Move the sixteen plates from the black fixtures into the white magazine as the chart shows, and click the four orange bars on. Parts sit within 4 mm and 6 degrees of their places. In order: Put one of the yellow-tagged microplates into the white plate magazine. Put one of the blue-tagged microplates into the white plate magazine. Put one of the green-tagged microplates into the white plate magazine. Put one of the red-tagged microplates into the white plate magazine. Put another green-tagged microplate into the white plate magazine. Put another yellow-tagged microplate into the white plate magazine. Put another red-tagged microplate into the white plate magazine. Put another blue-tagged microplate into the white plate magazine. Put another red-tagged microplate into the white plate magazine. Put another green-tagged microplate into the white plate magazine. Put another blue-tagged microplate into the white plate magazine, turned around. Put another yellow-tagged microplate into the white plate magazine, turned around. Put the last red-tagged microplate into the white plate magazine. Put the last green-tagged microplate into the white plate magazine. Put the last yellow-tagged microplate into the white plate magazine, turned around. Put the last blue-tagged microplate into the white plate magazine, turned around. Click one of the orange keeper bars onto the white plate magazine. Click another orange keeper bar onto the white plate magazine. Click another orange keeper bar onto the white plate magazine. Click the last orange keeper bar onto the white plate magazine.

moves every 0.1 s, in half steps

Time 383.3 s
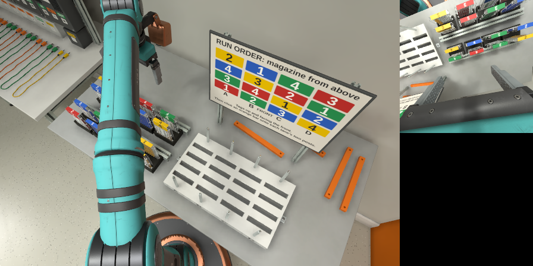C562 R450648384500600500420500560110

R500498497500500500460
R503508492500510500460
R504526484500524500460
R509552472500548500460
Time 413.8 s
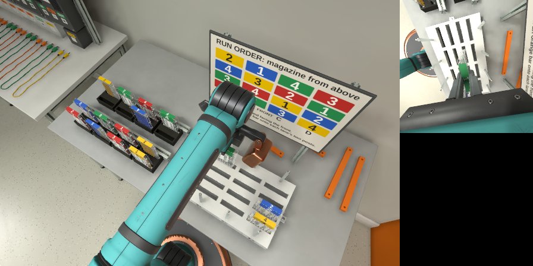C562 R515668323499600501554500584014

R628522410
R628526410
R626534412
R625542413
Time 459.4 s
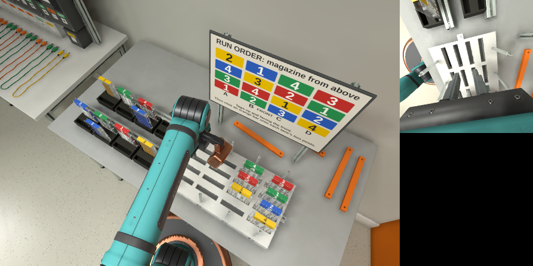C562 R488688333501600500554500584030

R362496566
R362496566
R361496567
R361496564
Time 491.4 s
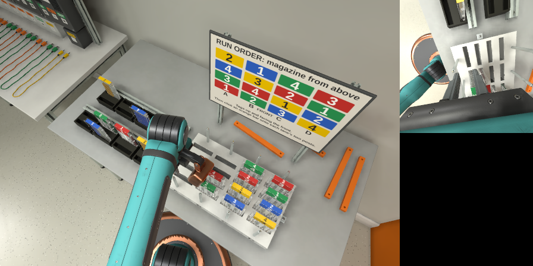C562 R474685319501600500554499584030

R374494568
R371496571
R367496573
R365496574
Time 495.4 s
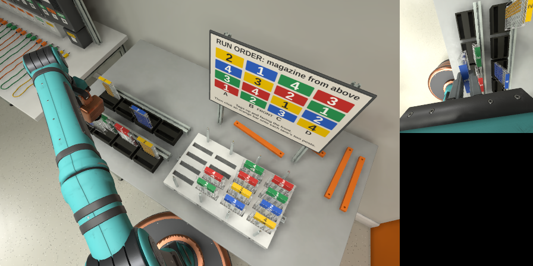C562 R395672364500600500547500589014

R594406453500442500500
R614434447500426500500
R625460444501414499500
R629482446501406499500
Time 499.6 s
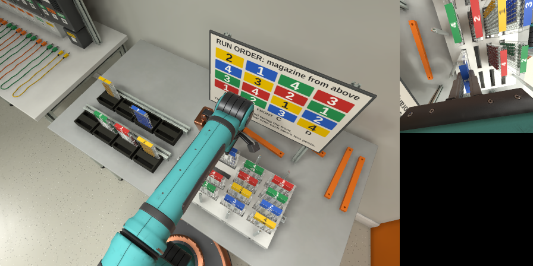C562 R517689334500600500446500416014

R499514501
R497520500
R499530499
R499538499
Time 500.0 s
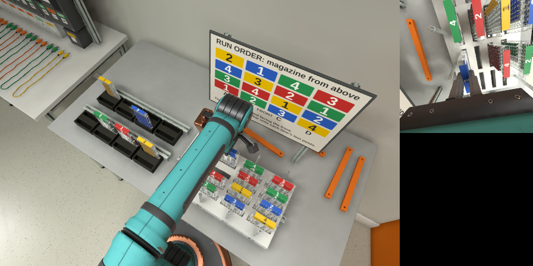C562 R517692334500600499446500416014

R499538499
R499532499
R499518499
hold
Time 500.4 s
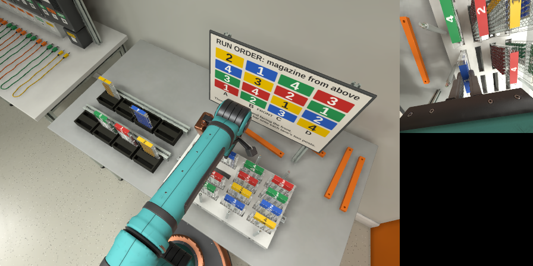C562 R517698334500600499446500416014

hold
hold
R499500499500500500516
hold
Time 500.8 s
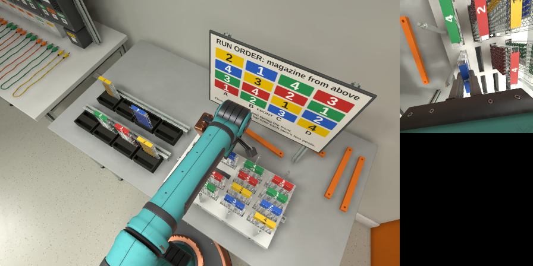C562 R517698334500600500446500416022

hold
hold
R500488497
R499470499
R487452501
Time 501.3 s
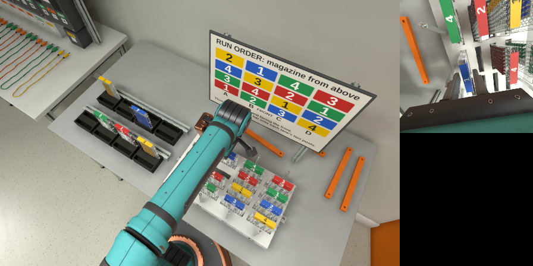C562 R517698334500600500446500416030

R465440504
R433440509
R402448512
R380458515
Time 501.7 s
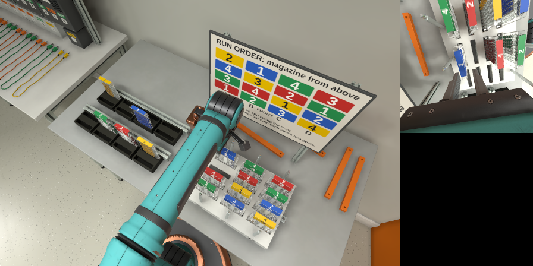C562 R509688336501600500446500416030

R367470516
R361478519
R358484519
R358490519
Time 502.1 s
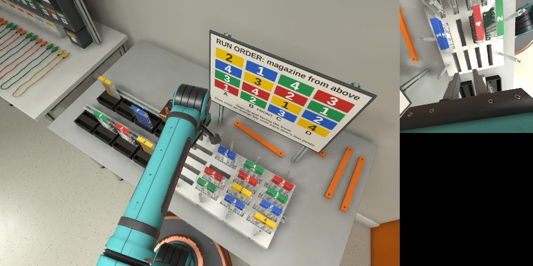C562 R488684339501600499446500416030

R357494517
R357500517
R356504519
R358514519
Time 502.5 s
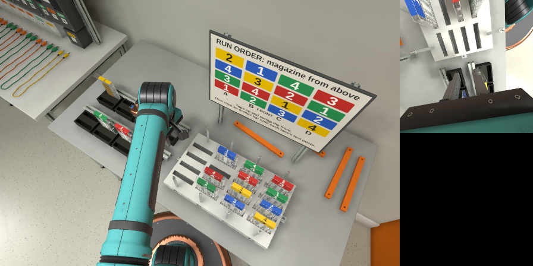C562 R466684342501600499446500416030

R361528519
R381546516
R409566511
R442572507
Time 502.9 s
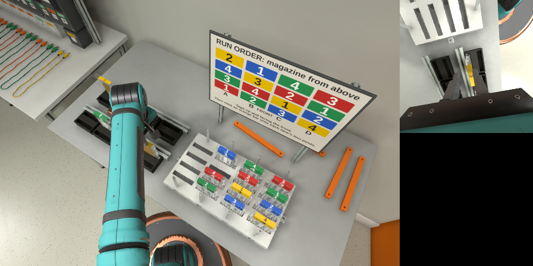C562 R447690345501600499446500416030

R470566501
R486548500
hold
hold
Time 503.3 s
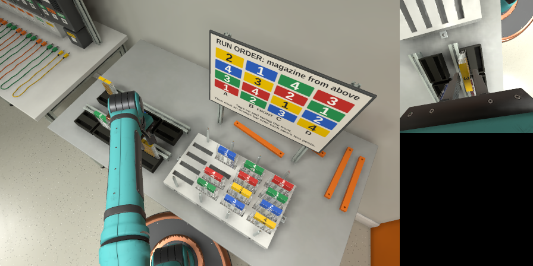C562 R443699346501600499446500416030

hold
hold
R500498497500500500471
hold
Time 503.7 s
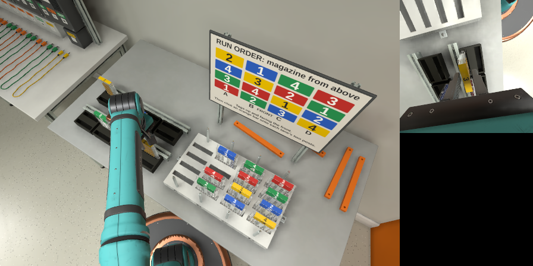C562 R443699346500600500446500416028

hold
hold
R500494500
R500476500
R500452500
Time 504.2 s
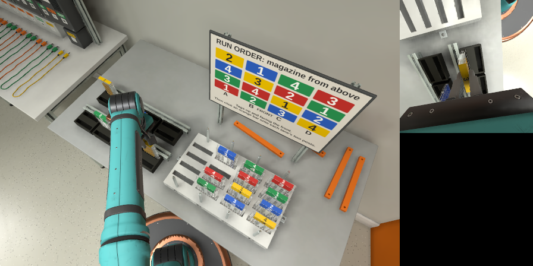C562 R443699346500600499446500416014

R503420497500502500500
R509400494500508500500
R528406489500526500500
R550430482500548500500
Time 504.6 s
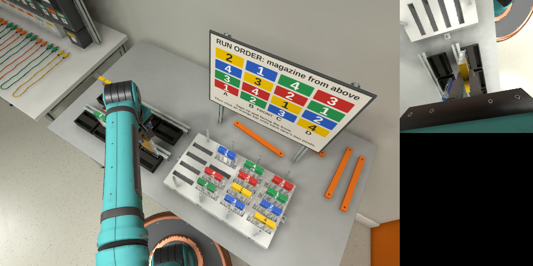C562 R444685345500600500442500418014

R571460475500574500500
R582482472500592500500
R584494471499602499500
R582500472500606497500
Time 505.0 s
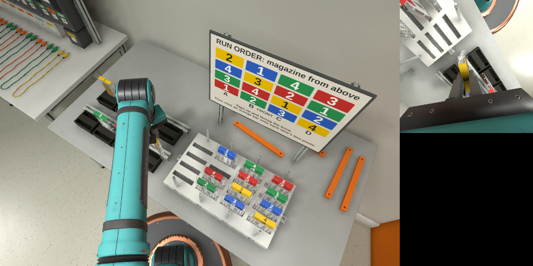C562 R456681342499600499413499451014

R578502474500608497500
R575502474500610497500
R571502475500610497500
R569502476499610499500
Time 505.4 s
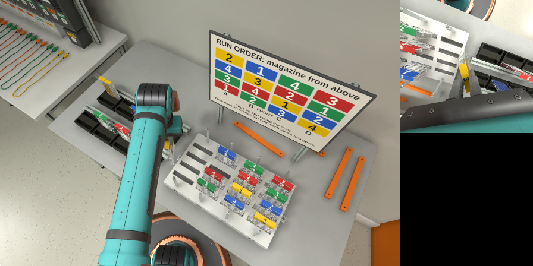C562 R468681338499600499400499508014

R569502476499610499500
R569502476499610499500
R569502476500610497500
R569504476500610497500
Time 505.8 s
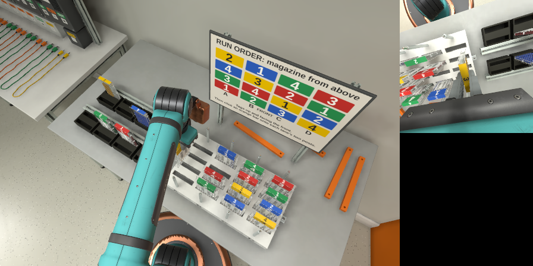C562 R479682334498600499423499563014

R569504476500610497500
R572504476499610499500
R574504475499608499500
R577506475499608499500
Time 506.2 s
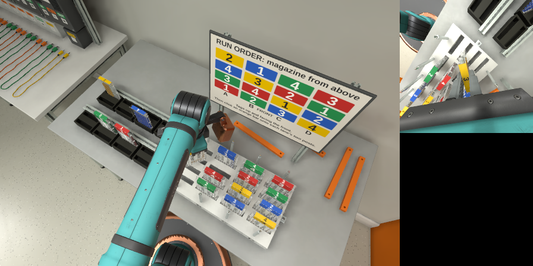C562 R490682331498600500472500596014

R581508474499608499500
R584510474499606499500
R584516474499598499500
R578520474500584497500
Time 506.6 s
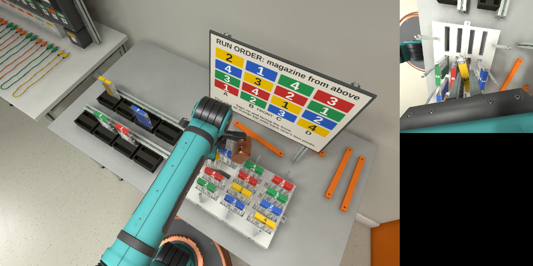C562 R503684327498600501529500596014

R558526479500560497500
R537528486500536497500
R517522492
hold
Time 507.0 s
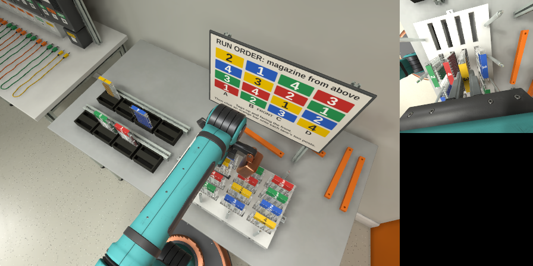C562 R511688324499600501553500585014

R501504499500502500500
R499500499
hold
hold
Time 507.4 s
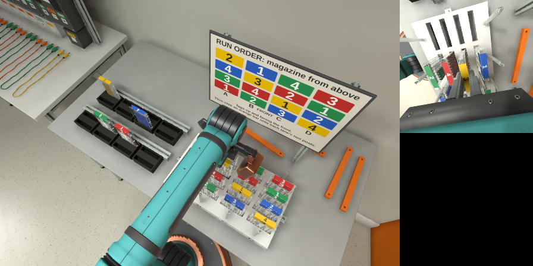C562 R511689324499600501554500584014

R499508499
R497522500
R497536500
R499544499
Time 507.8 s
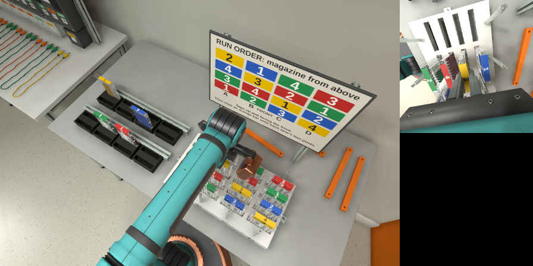C562 R511693324499600501554500584014

R499540499
R499532499
R499518499
hold
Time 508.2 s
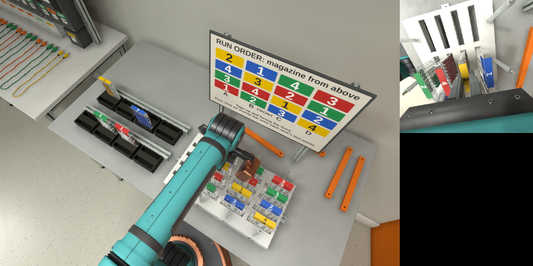C562 R511698324499600501554500584014

hold
hold
R499500499500500500516
hold
hold
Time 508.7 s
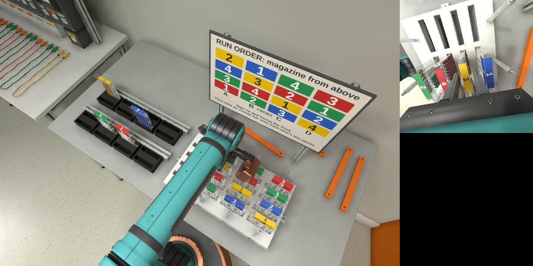C562 R511698324499600501554500584030

hold
R500494497
R499478499
R493460499
R469444508
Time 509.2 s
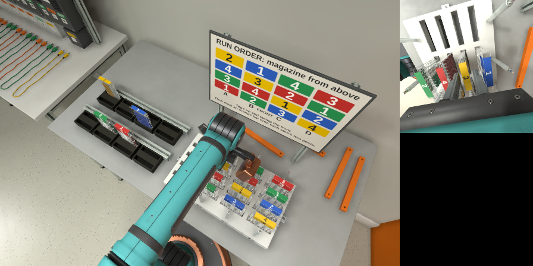C562 R511696324499600501554500584030

R439440521
R405450535
R379462546
R364474550
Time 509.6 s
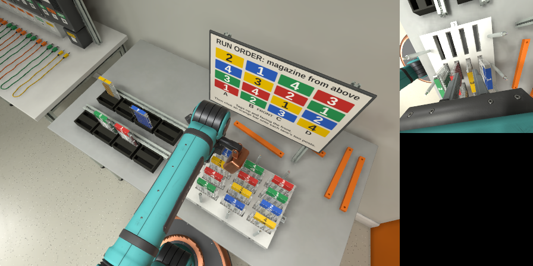C562 R499688329500600500554500584030

R355482553
R354488554
R354492554
R354496554
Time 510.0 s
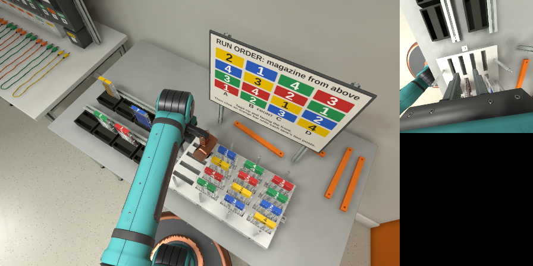C562 R477686338500600500554499584030

R353498553
R353500553
R351502554
R351506554
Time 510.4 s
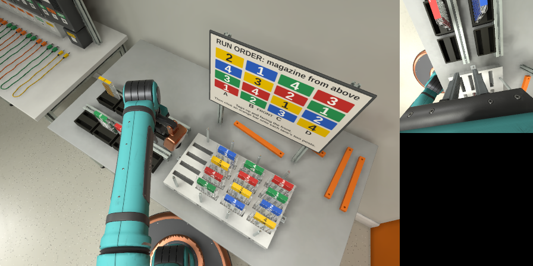C562 R457686346500600500554499584030

R351512554
R354518554
R360526551499500501500
R381540542
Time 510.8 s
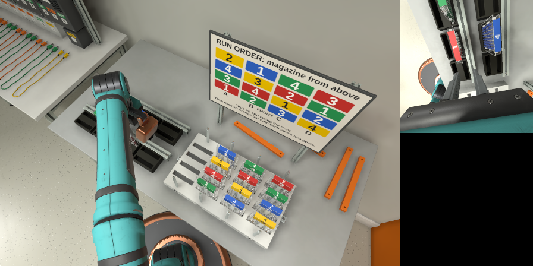C562 R435688355500600500554499584030

R406552533
R442558518
R472552508501500501500
R490536501
